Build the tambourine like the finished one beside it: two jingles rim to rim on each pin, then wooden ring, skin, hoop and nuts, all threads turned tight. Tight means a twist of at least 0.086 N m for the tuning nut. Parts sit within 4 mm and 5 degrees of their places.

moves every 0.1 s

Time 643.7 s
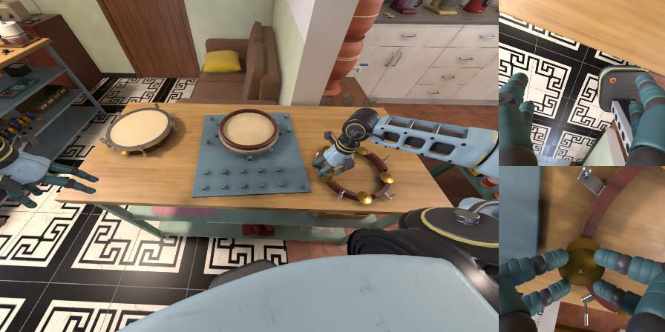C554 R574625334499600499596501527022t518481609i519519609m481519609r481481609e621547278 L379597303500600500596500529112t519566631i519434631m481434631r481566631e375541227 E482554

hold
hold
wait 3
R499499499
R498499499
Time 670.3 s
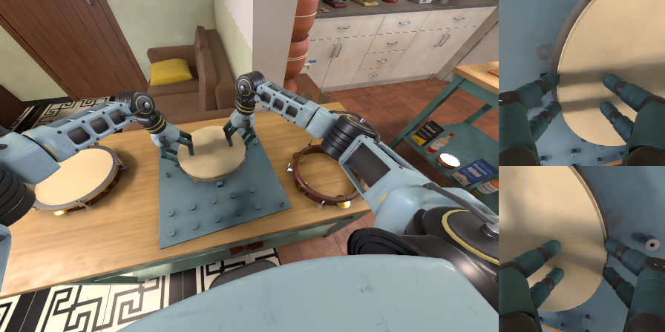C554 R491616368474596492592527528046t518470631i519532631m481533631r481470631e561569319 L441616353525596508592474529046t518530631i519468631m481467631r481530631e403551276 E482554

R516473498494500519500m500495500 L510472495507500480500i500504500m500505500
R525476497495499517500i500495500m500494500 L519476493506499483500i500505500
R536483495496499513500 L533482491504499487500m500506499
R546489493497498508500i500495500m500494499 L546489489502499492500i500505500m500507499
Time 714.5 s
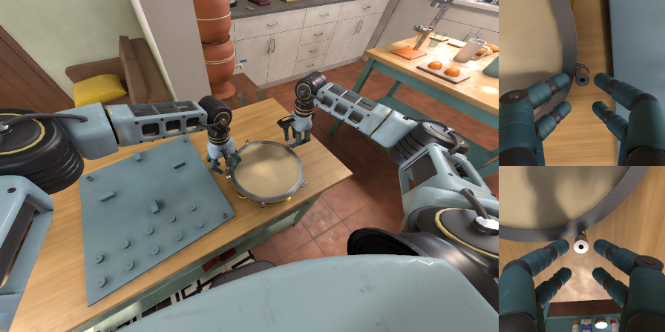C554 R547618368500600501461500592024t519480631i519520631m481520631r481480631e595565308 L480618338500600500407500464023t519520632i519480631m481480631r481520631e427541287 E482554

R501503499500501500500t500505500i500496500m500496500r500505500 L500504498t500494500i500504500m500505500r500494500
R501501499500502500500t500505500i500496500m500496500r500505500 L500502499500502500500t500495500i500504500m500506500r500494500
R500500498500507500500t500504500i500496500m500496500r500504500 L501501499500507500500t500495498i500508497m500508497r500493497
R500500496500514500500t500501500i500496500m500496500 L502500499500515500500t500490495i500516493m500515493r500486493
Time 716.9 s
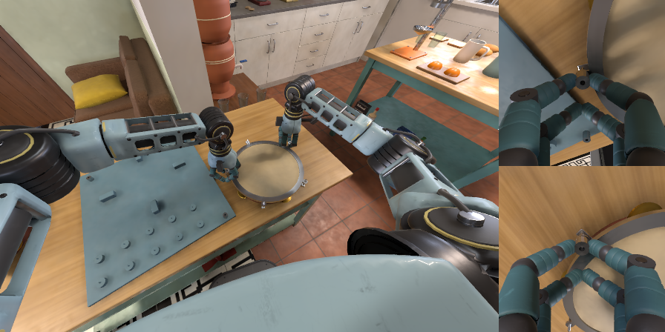C554 R538620367499600499491499400009t519487630i519513630m481506628r481495628e588575309 L481620329500600500598500482010t519513631i519488631m481494628r481506628e421546285 E482554

R504499509501570500500 L489500503500571500500
R505499508501570500500 L490500505500571500500
R507499506501571500500 L492500507500571500500
R509499505500571500500 L493500508500572500500
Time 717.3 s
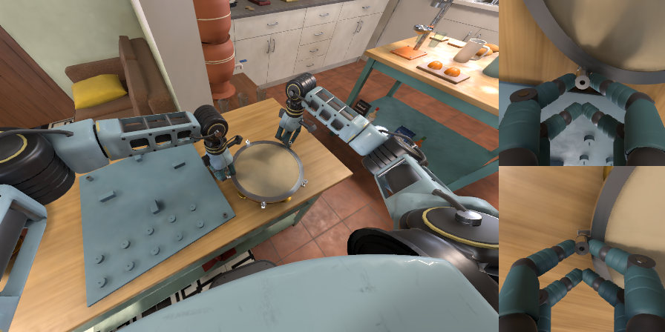C554 R540620370499600501423500436009t519488630i519513630m481506628r481495628e586577309 L478620331500600500556500417010t519513630i519488631m481494628r481506628e419547285 E482554

R510499503500571500500 L495500509500572500500
R510499501500570500500 L498500509500572500500
R510499498500570499500 L500500509500572500500
R510499497500567499500 L502500509500568500500
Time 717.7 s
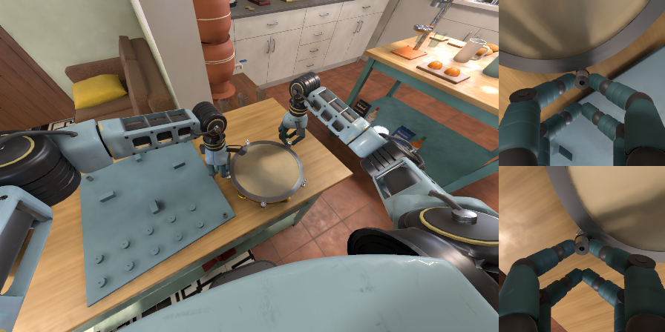C554 R543620371500600501400500510009t519488630i519513630m481506628r481495628e586579308 L478620334500600500479500402010t519513630i519487631m481494628r481506628e420548285 E482554

R507499497500549500500 L501500506500549500500i500517493m500507497r500493497
L501500503500528500500
R501499498500511500500
hold
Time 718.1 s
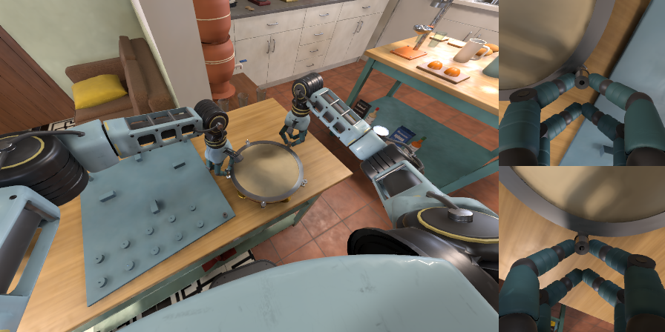C554 R545620370500600501413500550009t519488630i519513630m481506628r481495628e586581307 L478620336500600500440500420010t519513630i519487631m481494628r481506628e422549286 E482554

hold
hold
R499498499500499500500t500505499i500491497m500496498r500505498 L498499499501498500500t500495499i500509497m500503499r500497499
R499497499500497500500t500499500i500499500m500499500r500499500 L498498498501496500500t500499500i500499500m500500499r500500499
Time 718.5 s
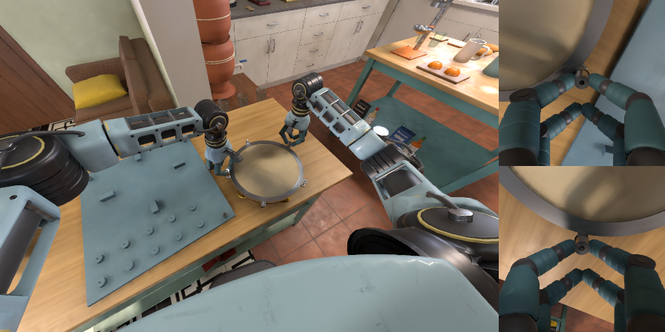C554 R545620370500600501413500550010t519487631i519513630m481507628r481494628e586581307 L478620336500600500440500420011t519513631i519487631m481494628r481506628e422549286 E482554

R498496499500491500500t500498500i500502500m500502500r500498500 L498497498501491500500t500502500i500498500m500498500r500502500
R497495500500483500500t500496500i500504500m500504500r500496500 L497496496500483500500t500504500i500496500m500496500r500504500
R494496500500466500500t500494500i500507500m500508501r500491501 L497496494500466500500t500507499i500494499m500491501r500509501
R491497500500450500500t500494500m500510502r500489502 L497497491500449500500t500506500i500494500m500490502r500510502
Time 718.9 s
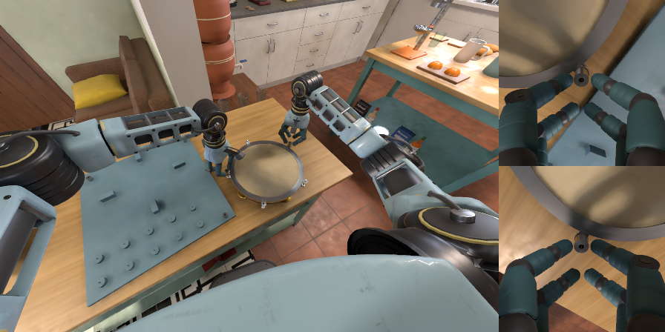C554 R544619371500600500404500528020t519482631i519518631m481512629r481488629e586579307 L478619335500600500461500408021t519518630i519482631m481488629r481512629e421548285 E482554

R489499499500438500500t500497500i500504500m500509502r500490502 L498498489500437500500i500496500m500491502r500509502e495494498
R489498498501433500500t500499500m500507502 L500499488500431500500m500494502r500506502
R490499496500431500500r500496501 L501499488500429500500m500496501r500504501
R490499494500430500500e499496502 L503500488500429500500r500503501
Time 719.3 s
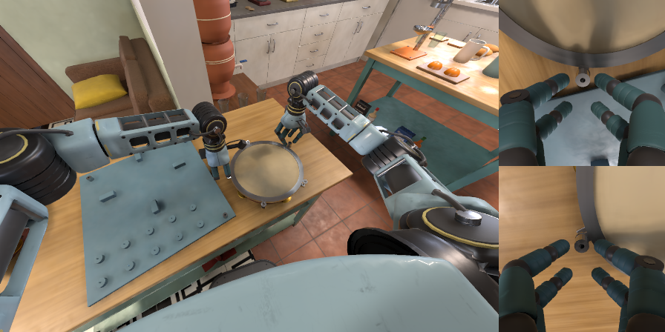C554 R541619370500600500410500456025t519480631i519521631m481520631r481480631e586577309 L478619332500600500535500406026t519521631i519479631m481480631r481519631e420547285 E482554

R491499492500430500500 L506500489500429500500
R492499490500430500500m500501500 L507500490500429500500m500499500
R494499489500430500500 L509499492500429500500
R496499488500430500500 L510499494500429500500
